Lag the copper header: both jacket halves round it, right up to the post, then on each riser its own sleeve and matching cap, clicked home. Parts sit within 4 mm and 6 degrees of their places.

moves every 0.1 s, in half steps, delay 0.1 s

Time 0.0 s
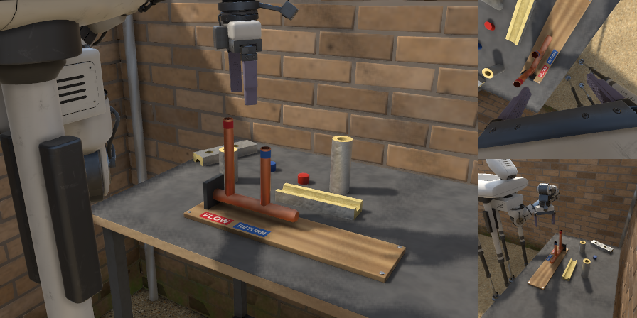C521 R503547458504600498520497402110e418518485

hold
R500494500
R500482500e500482500
R500464500e500464500
R500452500e500452500
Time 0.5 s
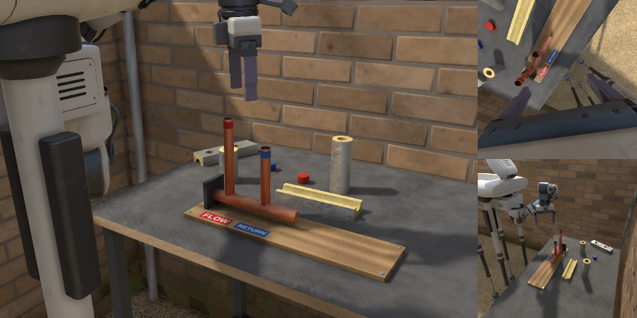C521 R503545458504600498520497402110e418517485

R500446500e502450499
R500446500e502452499
R500454500e500456500
R500464500e498460501
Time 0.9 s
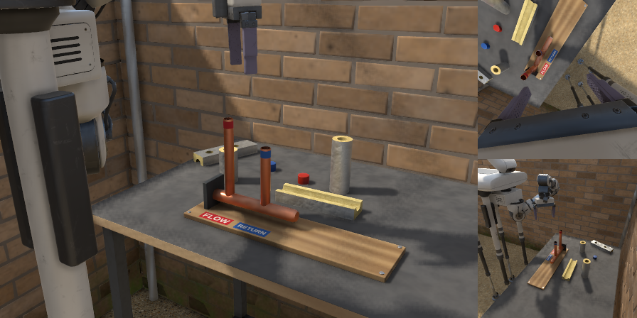C521 R503533458504600498520497402110e419506485

R500478500e497470502
hold
hold
hold
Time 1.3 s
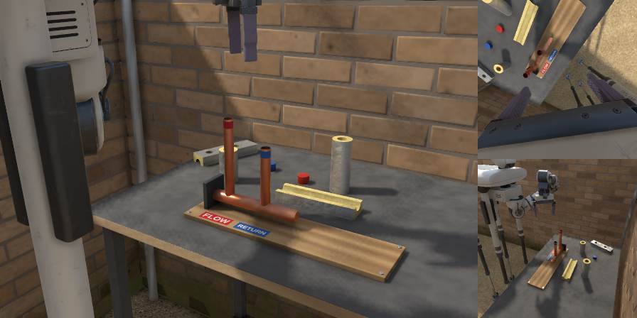C521 R503530458504600498520497402110e418500485

hold
hold
hold
R502502496497502499500
R504506488493504500500e501500502
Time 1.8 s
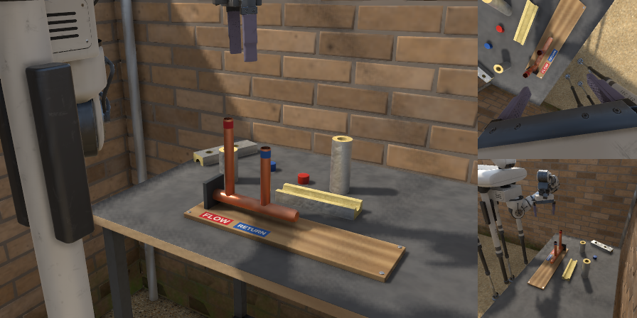C521 R503530458504600498520497402110e418500485

R506508480487506499500e498500501
R506510472484508498500e498502501
R507510462479510497500e498504501
R510510453472510497500e499506503
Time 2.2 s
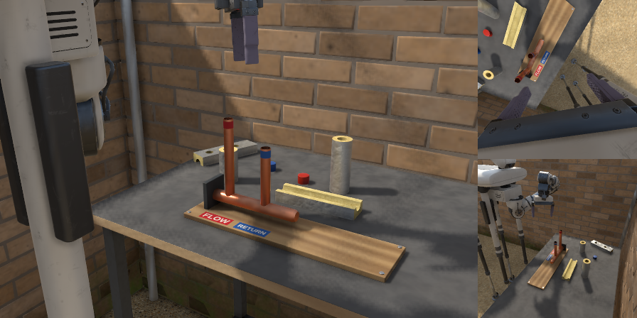C521 R504531453505599488515487402110e418501486

R513508446465512494500e498508504
R516506440461512492500e499510506
R518500433457510490500e498510504
R520492428453508490500e499512506
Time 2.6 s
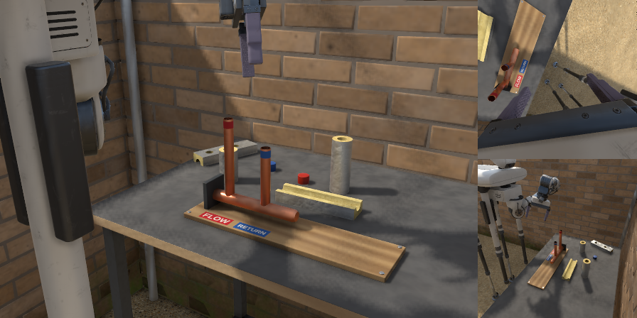C521 R507533441507593463506462408110e418502486

R524482427447506489500e499512506
R528472429444502487500e497514507
R534464435441498483500e495518508
R541454442439492483500e495518508
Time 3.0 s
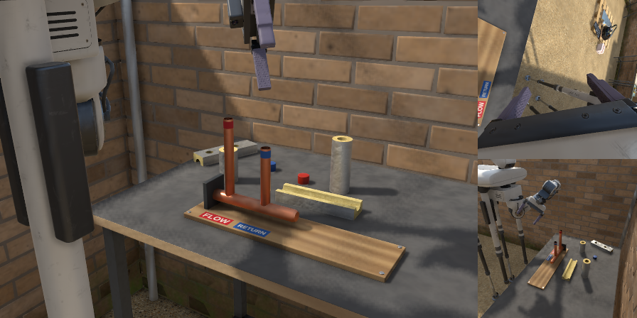C521 R512529426513571431499430428110e418504487

R552446455437484484500e497516507
R561440472435476485500e494516506
R571438495436468487500e494518506
R579444515439460490500e494520506
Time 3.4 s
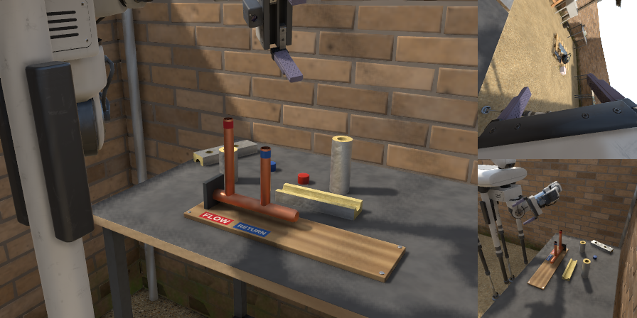C521 R524517418530532410496406466110e418507489

R585454535443454494500e497520507
R590468554448448501500e497518507
R591484567454444506500e497516507
R586504573462444511500e499516506
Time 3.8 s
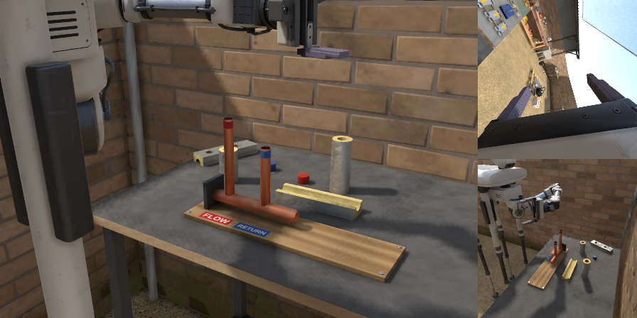C521 R542509427560496420499400504110e417511490

R577520571474444515500e501512504
R566534562486446519500e503510505
R553540544498452523500e506508506
R536544529514460525500e508508505
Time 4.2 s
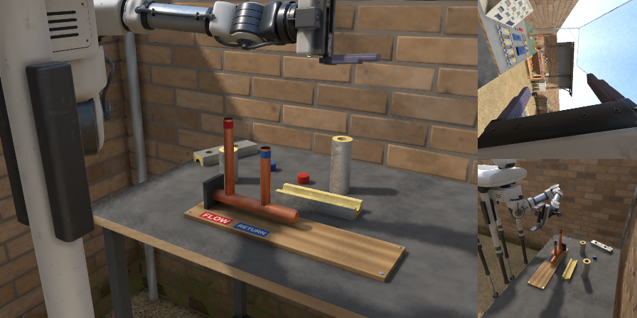C521 R557514441586494450505402520110e418513491

R519542514526470526500e507504503
R502538503536478529500e509506503
R490544495539490534500e512504504
R482552498533496540500e514500503
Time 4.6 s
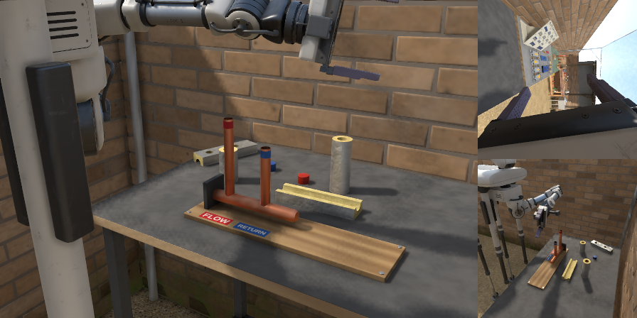C521 R560523443593520469522402503110e420514492

R475562502524498549500e517492501
R469570511515492557500e523486499
R464576521504484562500e528480499
R458578530495476565500e531478496
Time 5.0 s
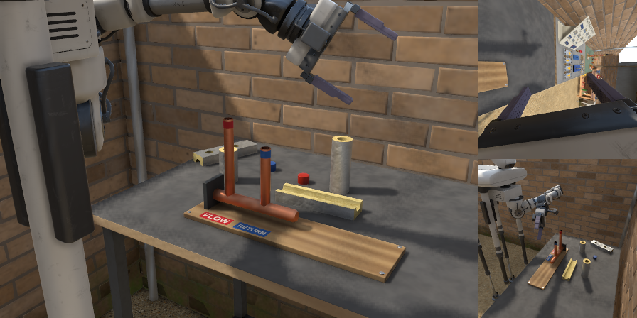C521 R554536444580556478556417490110e423513492

R453576538492466568500e533474495
R447568544493456566500e536472493
R445556548495450563500e535470492
R442544550498446559500e534470490
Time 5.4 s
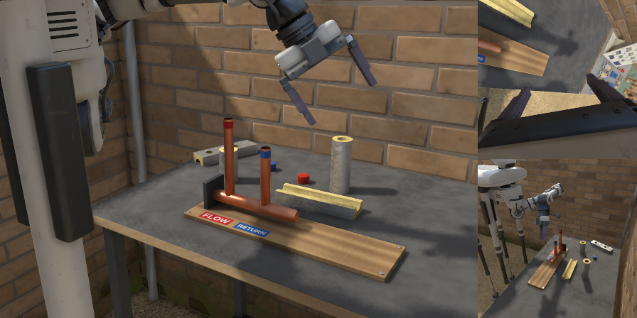C521 R543551452549587491587452514110e430509492

R440532546502446554500e534472490
R440522544506446549500e531474489
R441510538510448544500e530476488
R445502533512452540500e527476487
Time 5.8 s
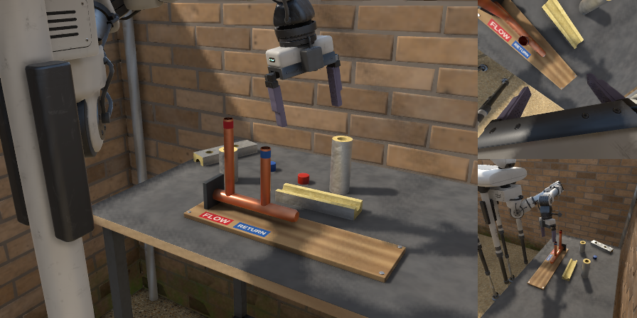C521 R531557461515599505586485548110e436503490

R450494530514458536500e526478488
R455490527515462531500e522482490
R459486522515466526500e518484491
R463484517513472523500e516486492
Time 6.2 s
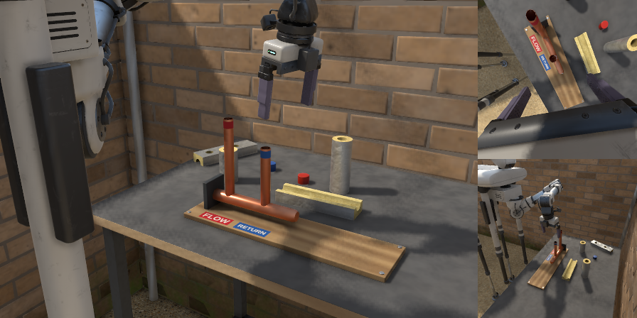C521 R521555467488598515570498572110e441499487

R470484512510476520500e514488493
R476486511511480517500e513490494
R482490509510484512500e508492495
R487492506505490508500e505496497
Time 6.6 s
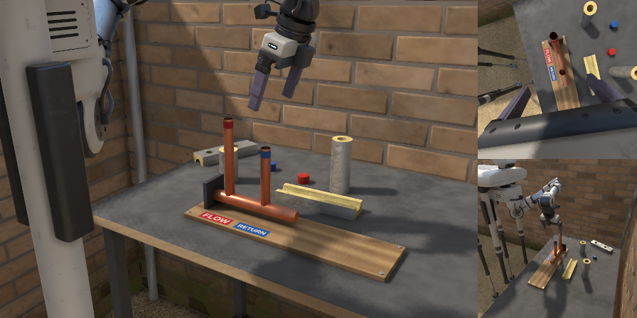C521 R514552470472594519557500582110e444497486

R492494503503494505500e503498498
hold
R500500500
hold
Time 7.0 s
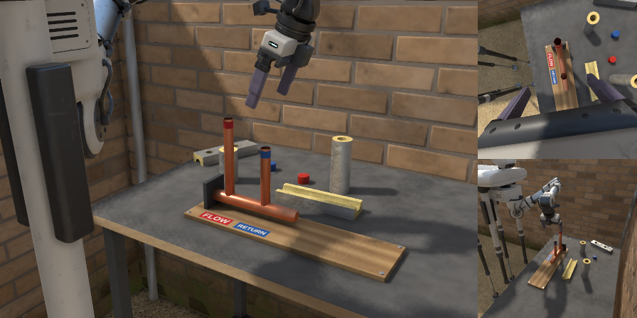C521 R513551470468593520553500585110e445496485

hold
R506508506500500500466
R514516510
R526532521
R537546531
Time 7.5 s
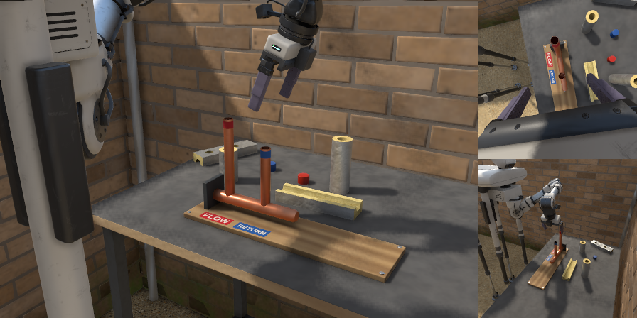C521 R515553472468593520553500585110e446497486

R548560538e540534514
R554570543499502498500e545540514
R556576545e548546512
R556580545e550550511
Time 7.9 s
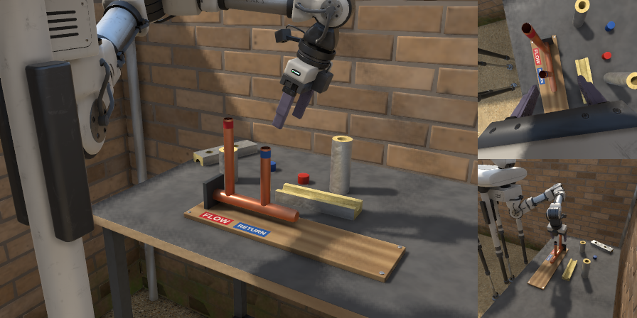C521 R525567480468593520554501584076e454504488

R556580545e550550508
R554582543e551552505
R551584541e547556503
R546586537e546556501
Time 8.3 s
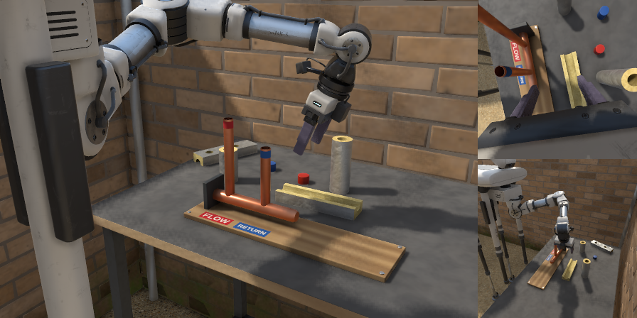C521 R536584489468593520554501584076e465515490

R536580529e536550500
R528570520e526542500
R515552512e514530500
R508532505e507518500
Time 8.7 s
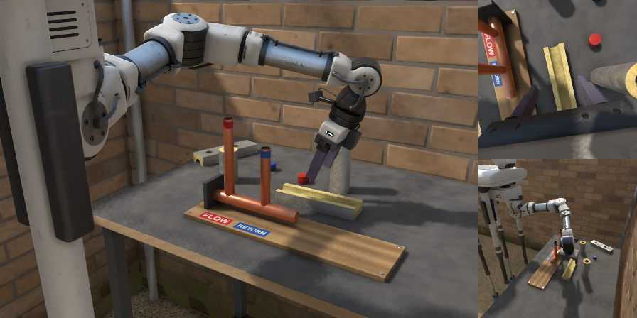C521 R543600495468593520554501584076e473526490

R504514502e503510501
Re500502500
R500500500
hold
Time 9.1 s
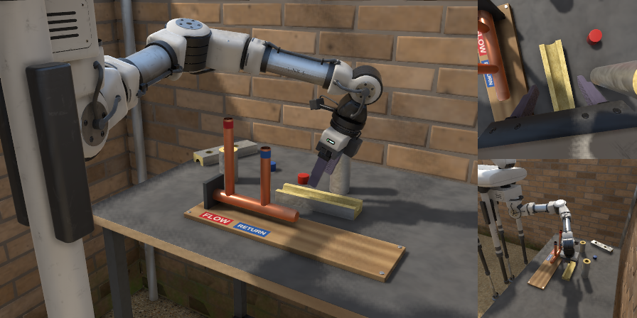C521 R544603495468593520554500584076e474528490

R500500500500500500485
R498508501
R497518499
R497536499500498500500
R497548499
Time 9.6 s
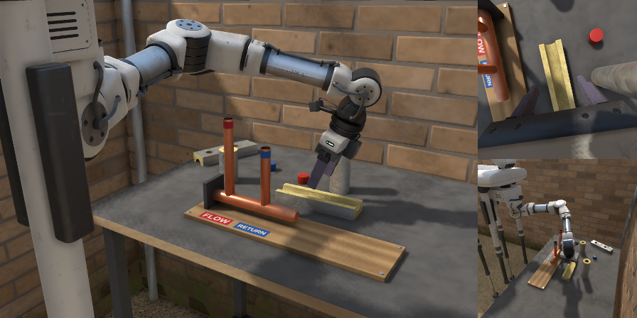C521 R544604495468593520554500584069e474529490

R498554501e510528501
R500552500e509522499
R500538500500500500500
R500526500
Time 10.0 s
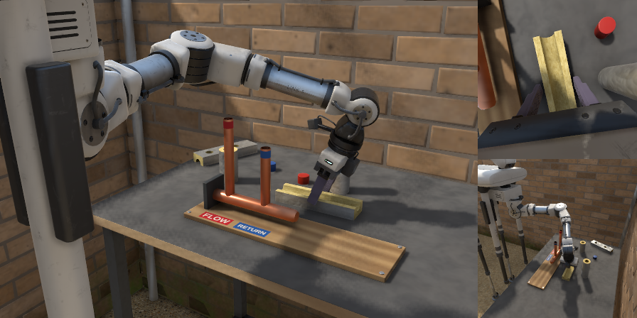C521 R543615495468593520553500585061e475534490

R500512500
hold
hold
R500500500500500500491
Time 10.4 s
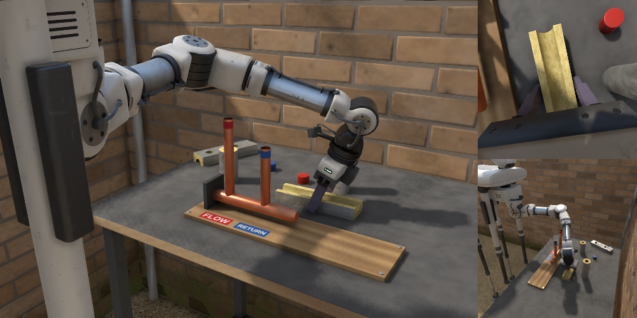C521 R543618495468593520553500585061e476536491

R500500500
hold
hold
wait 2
R500490500
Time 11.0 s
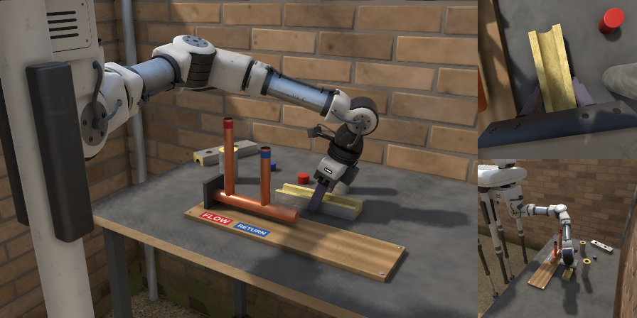C521 R543618495468593520553500585053e476536490

R501480497
R502466482
R507458462
R510454439500502500500e515472490
